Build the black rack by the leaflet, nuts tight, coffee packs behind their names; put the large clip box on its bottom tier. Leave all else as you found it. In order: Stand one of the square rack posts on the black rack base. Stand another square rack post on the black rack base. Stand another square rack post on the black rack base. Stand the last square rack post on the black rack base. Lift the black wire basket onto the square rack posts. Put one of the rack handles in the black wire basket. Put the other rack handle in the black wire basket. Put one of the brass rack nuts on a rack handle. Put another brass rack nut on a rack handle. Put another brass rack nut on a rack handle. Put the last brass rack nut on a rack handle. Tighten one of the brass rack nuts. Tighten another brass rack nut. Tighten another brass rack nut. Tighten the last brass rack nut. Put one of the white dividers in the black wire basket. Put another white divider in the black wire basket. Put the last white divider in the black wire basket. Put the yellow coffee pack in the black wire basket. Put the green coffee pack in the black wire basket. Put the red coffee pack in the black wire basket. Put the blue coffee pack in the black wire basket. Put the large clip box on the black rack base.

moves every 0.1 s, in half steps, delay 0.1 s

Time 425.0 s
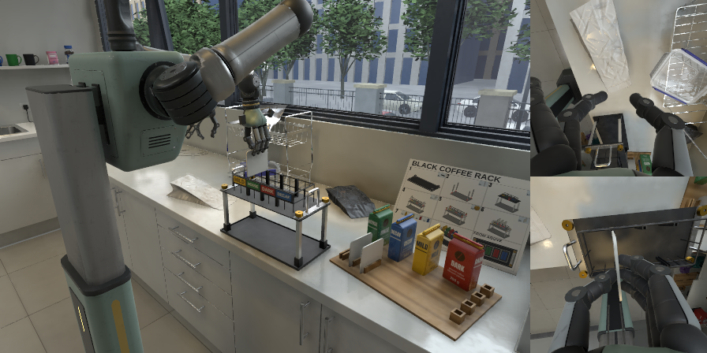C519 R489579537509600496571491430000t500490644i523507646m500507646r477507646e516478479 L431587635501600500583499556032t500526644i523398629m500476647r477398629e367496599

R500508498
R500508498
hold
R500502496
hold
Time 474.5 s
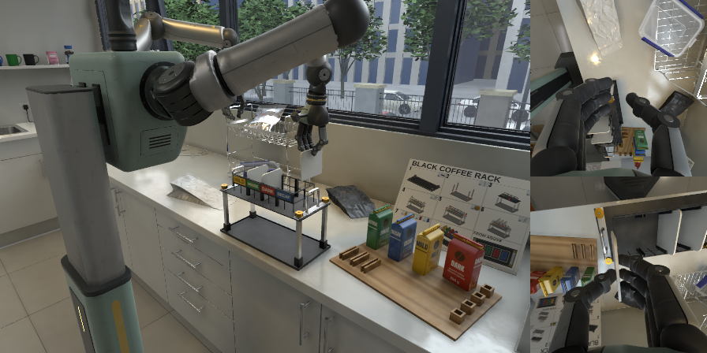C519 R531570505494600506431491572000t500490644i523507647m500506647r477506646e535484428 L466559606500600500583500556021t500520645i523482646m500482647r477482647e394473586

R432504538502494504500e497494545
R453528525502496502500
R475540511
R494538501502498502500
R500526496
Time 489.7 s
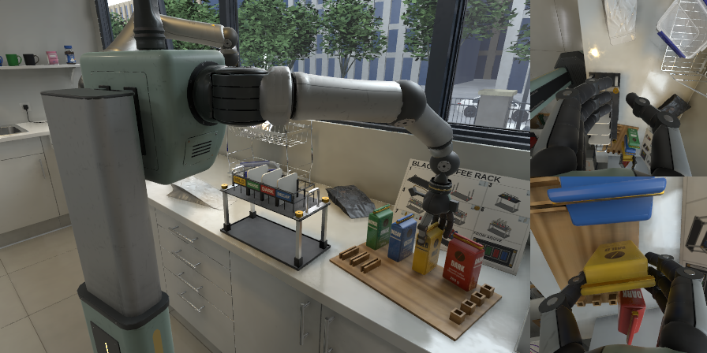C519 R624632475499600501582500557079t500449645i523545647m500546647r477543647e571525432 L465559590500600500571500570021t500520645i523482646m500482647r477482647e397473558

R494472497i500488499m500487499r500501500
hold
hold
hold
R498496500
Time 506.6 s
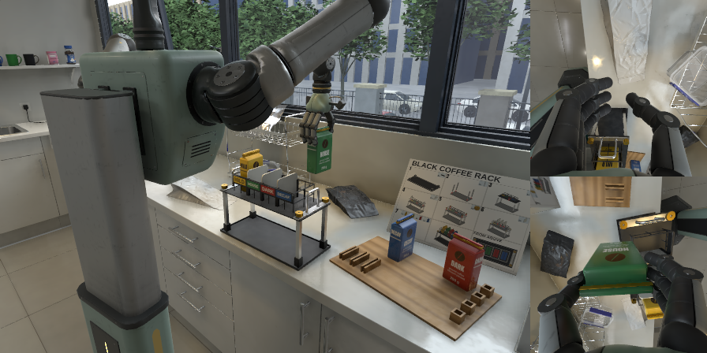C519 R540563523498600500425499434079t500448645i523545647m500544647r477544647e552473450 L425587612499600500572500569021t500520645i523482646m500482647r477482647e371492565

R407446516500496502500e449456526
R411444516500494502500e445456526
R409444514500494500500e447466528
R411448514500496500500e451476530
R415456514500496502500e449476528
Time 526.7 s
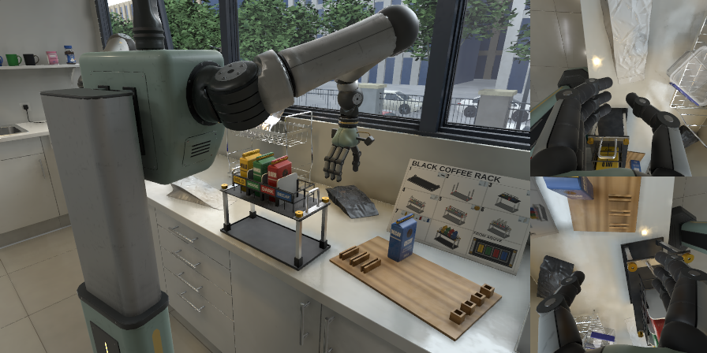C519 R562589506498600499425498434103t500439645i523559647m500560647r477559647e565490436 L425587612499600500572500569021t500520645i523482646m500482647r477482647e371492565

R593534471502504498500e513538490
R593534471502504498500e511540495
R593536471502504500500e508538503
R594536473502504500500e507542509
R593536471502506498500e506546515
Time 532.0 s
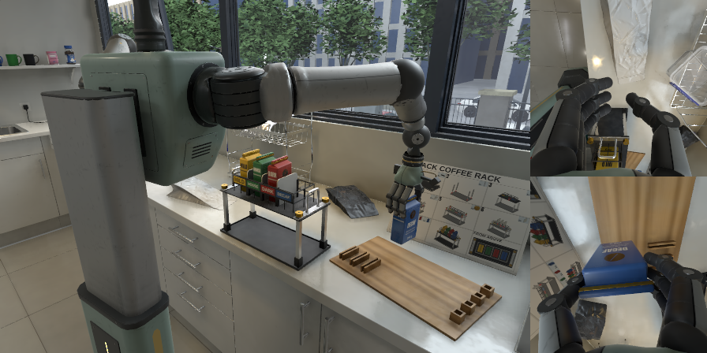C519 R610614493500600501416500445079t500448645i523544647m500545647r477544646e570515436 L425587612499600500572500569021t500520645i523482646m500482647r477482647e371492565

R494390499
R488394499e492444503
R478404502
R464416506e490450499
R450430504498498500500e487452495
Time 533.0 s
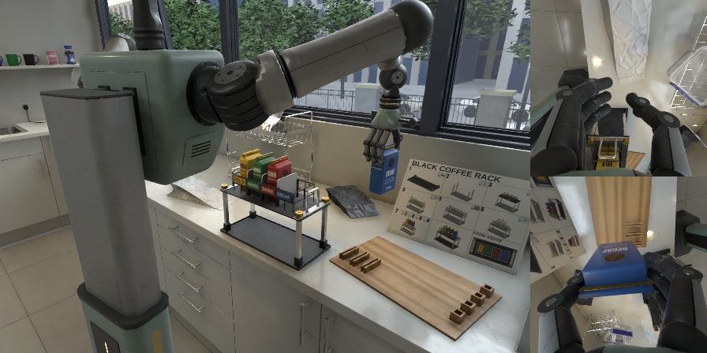C519 R586573497499600500419500441079t500448645i523544647m500545647r477544646e566488427 L425587612499600500572500569021t500520645i523482646m500482647r477482647e371492565

R391478516500492502500e489478511
R389480516500494502500e484468518
R391478516500494502500e481466524
R391478516500494502500e481474528
R389478516500492502500e482480534
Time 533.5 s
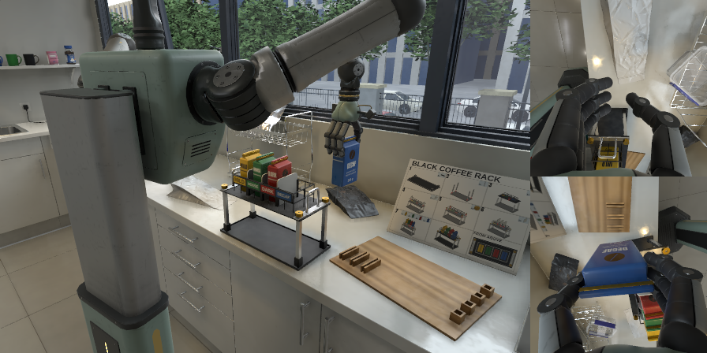C519 R557568501499600500423499436079t500448645i523544647m500545647r477544646e563480429 L425587612499600500572500569021t500520645i523482646m500482647r477482647e371492565

R391478516500492502500e480480540
R393478518500494502500e473468543
R395480516500494502500e463460544
R401482513500494502500e465468544
R432496508500496502500
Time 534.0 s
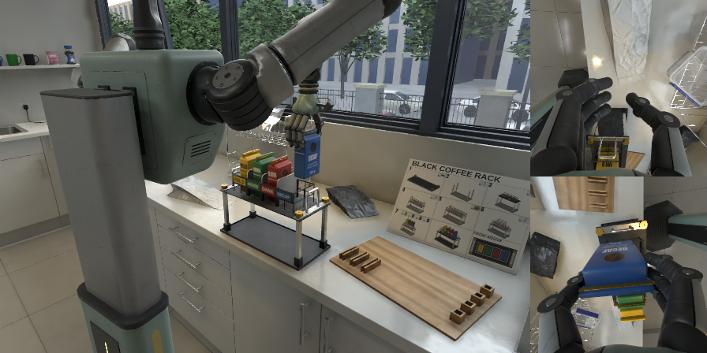C519 R527563506499600499427499431079t500448645i523544647m500545647r477544646e555471438 L425587612499600500572500569021t500520645i523482646m500482647r477482647e371492565

R464510504
R490512499
hold
hold
hold
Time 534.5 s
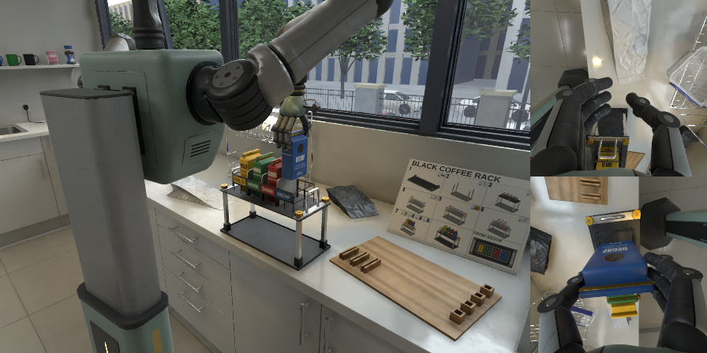C519 R520565508498600499428498431079t500448645i523544647m500545647r477544646e553470443 L425587613499600500572500569021t500520645i523482646m500482647r477482647e372492565

hold
hold
R502518498500498498500
R504542498498496498500
R504562498
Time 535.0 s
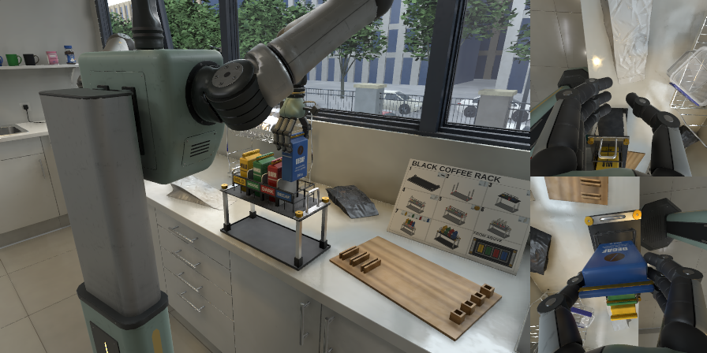C519 R520568508499600499429498430079t500448645i523544647m500545647r477544646e553471444 L425587612499600500572500569021t500520645i523482646m500482647r477482647e371492565

R502572498
R502576496e509538527
R500566496e505534526
R499550494e504528520
R500532496t500514500i500493499m500491499r500493500
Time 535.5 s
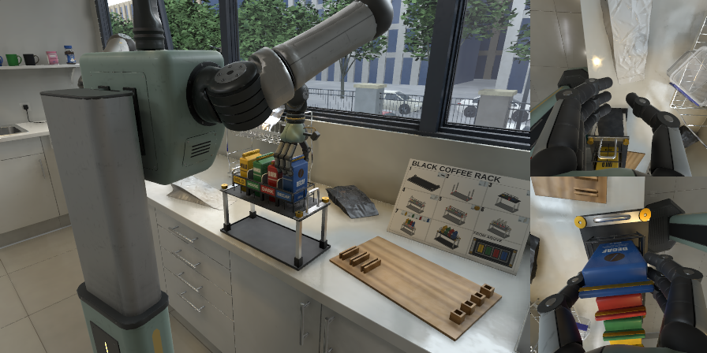C519 R521587508499600498429497429079t500448645i523544647m500545647r477544646e556481451 L425587613499600500572500569021t500520645i523482646m500482647r477482647e371492565

R500514496t500505500i500498500m500497500r500498500
Rt500499500i500501500m500501500r500501500
hold
Rt500499500i500501500m500501500r500501500
Ri500501500m500501500r500501500
R500500498t500497500i500503500m500503500r500503500
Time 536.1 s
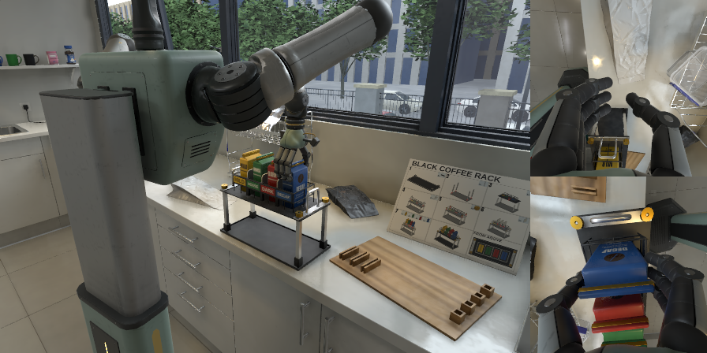C519 R521590507499600498429498429083t500446644i523545647m500546646r477546646e556483453 L425587612499600500572500569021t500520645i523482646m500482647r477482647e371492565

Rt500494500i500508500m500508500r500508500
Rt500492500i500511500m500510500r500511500
Rt500496500r500508500
Rt500499500
Rt500501500
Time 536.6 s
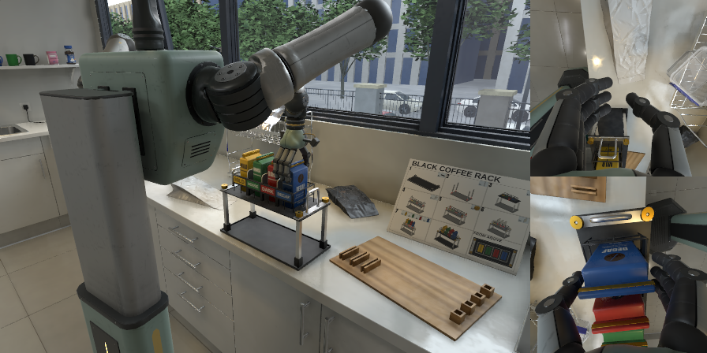C519 R521590508499600498429498429098t500440645i523556647m500556647r477556647e556483453 L425587612499600500572500569021t500520645i523482646m500482647r477482647e371492565

Rr500501500
hold
R500494496
R500476496
R502454498
R502440498
R502434496500502500500
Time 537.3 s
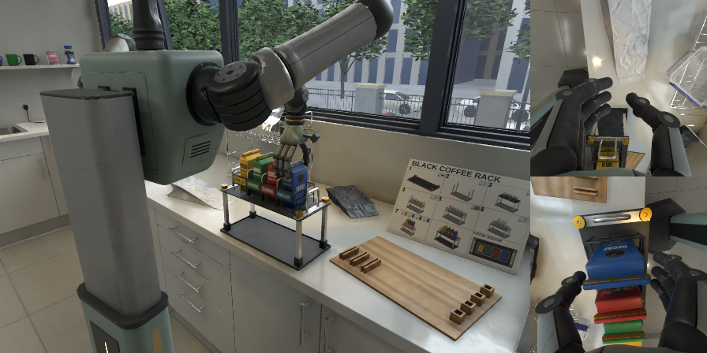C519 R521585508499600498429498429098t500441645i523557647m500557647r477557647e556481451 L425587613499600500572500569021t500520645i523482646m500482647r477482647e371492565

R501432494504510500500
R511434489508520501500e503472453
R535460468511528505500
R561488449513532509500
R576506439513532511500
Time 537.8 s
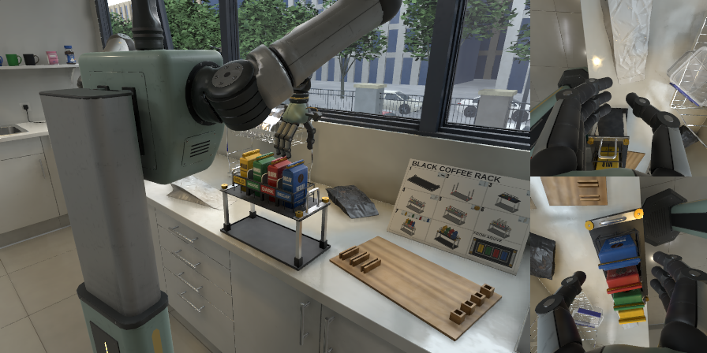C519 R523570506498600503422501437098t500441645i523557647m500557647r477557647e558474437 L425587613499600500572500569021t500520645i523482646m500482647r477482647e371492565

R581510437513534511500
R579512435513534511500e525556381
R574512437511532511500
R574510439511532509500
R574510439511534509500
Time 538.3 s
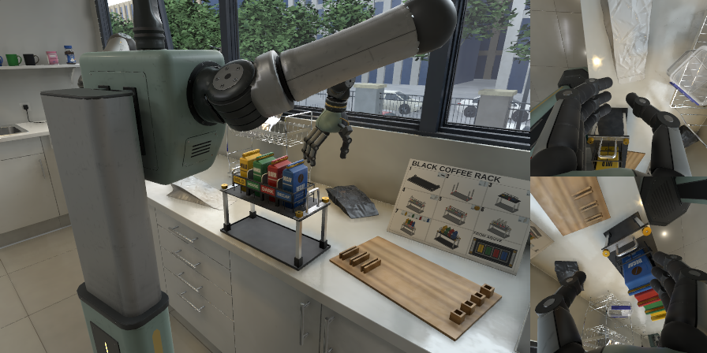C519 R545572489490598519406497467098t500441645i523557647m500557647r477557647e567490404 L425586612499600500572500569021t500520645i523482646m500482647r477482647e372492565

R576510439513534509500
R576512437513534511500
R576512439511534511500
R574510439511532509500
R574510439511532509500
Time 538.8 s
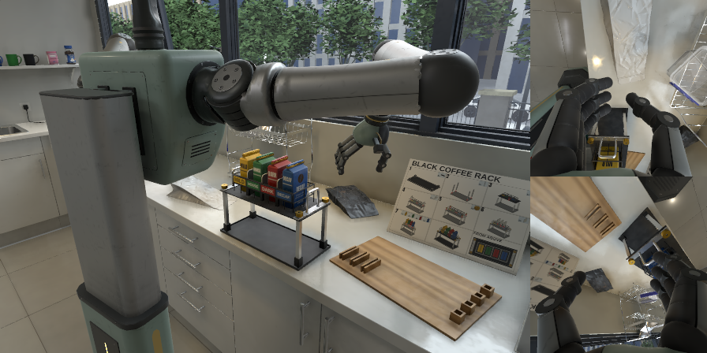C519 R567575473489593534401489498098t500441645i523557647m500557647r477557647e563513377 L425586612499600500572500569021t500520645i523482646m500482647r477482647e372492565

R572510440513534509500e468548447
R570512442511532509500e467528455
R568512442509532507500e472514463
R552506458509524505500e481500474
R537502470506518503500
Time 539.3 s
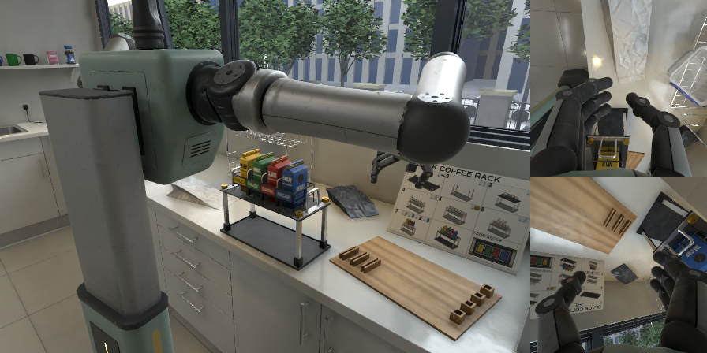C519 R587579457493588547406478526098t500441645i523557647m500557647r477557647e553525362 L425587612499600500572500569021t500520645i523482646m500482647r477482647e372492565

R516500484
R504498496
R498498500500500500500
hold
B500501499
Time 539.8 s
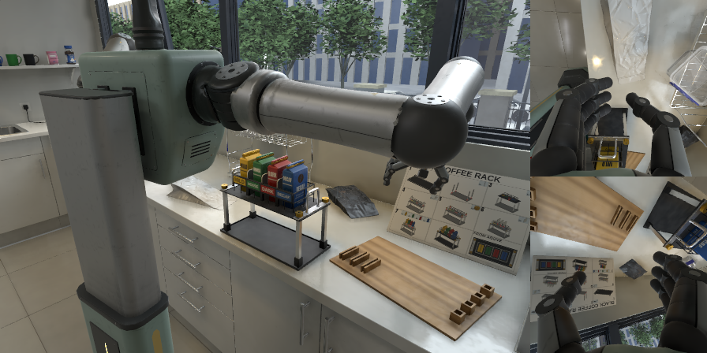C519 R593579453495587550409476533098t500441645i523557647m500557647r477557647e551525360 L425587612499600500572500569021t500520645i523482646m500482647r477482647e372492565

B500508490
B501522474
B502538457
B503549445
B504553440
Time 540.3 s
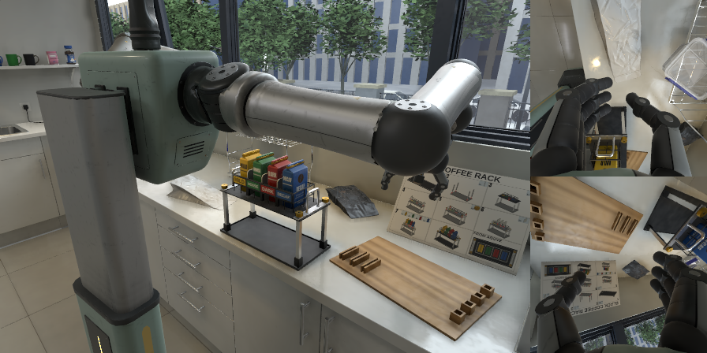C519 R588580445498586550412475539098t500441645i523557647m500557647r477557647e538525356 L433586616499600501577500564021t500520645i523482646m500482647r477482647e374492574

B504553439
B503545448
B503534460
B502518477
hold
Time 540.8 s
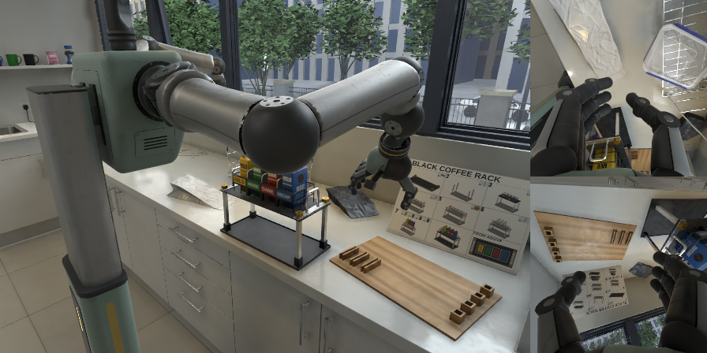C519 R565578433509587549421476556098t500441645i523557647m500557647r477557647e501525353 L448587631500600500588500547021t500520645i523482646m500482647r477482647e385492599

hold
hold
hold
hold
hold
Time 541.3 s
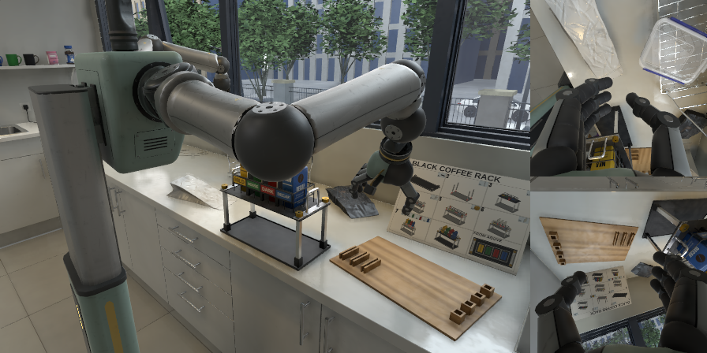C519 R566579429509586550422475557098t500441645i523557647m500557647r477557647e499525352 L451586629499600501589500546021t500520645i523482646m500482647r477482647e386492600

hold
hold
hold
hold
Lt500502501i500497501m500498500r500496501
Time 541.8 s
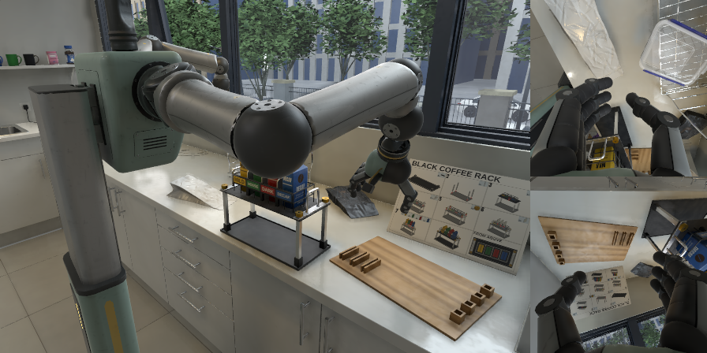C519 R565579431509587549422476557098t500441645i523557647m500557647r477557647e499525353 L450587630499600501589500546021t500520645i523482646m500482647r477482647e386492601

Lt500516505i500484505m500484504r500481504
Lt500536505i500464505m500465504r500452502
Lt500546501i500456501m500456501r500433491
Lt500542497i500459496m500459496r500440484
Li500473495m500473495
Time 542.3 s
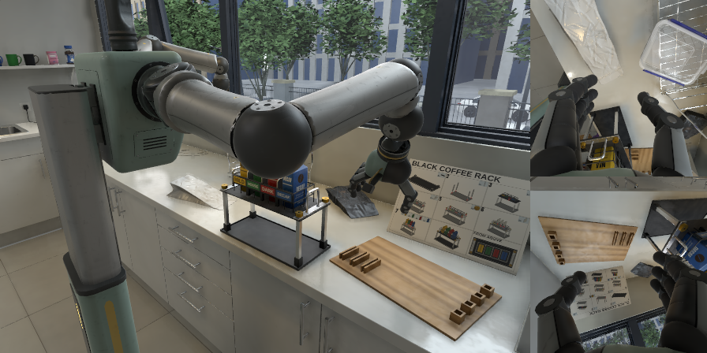C519 R565579430509587549422476557098t500441645i523557647m500557647r477557647e499525353 L450587630499600501589500546061t500539650i523460652m500460652r477453652e386492600

Lt500516495i500486496
Lt500508497r500488491
Lt500505498
L496504502500496496500t500503499
L497514506497492490500
